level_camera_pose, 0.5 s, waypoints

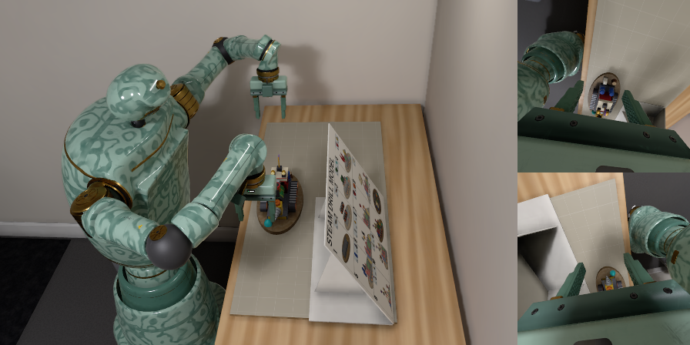R -98 943 956, 0 100 0, -99 0 13, 70. L -55 943 1409, -3 99 -17, 99 1 -12, 70. Base. Camera 1152, -6 64 76, 100 10 0
R476736489500600500401500513070 L486736602497599483599501488070 B500500500

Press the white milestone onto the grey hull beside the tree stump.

done
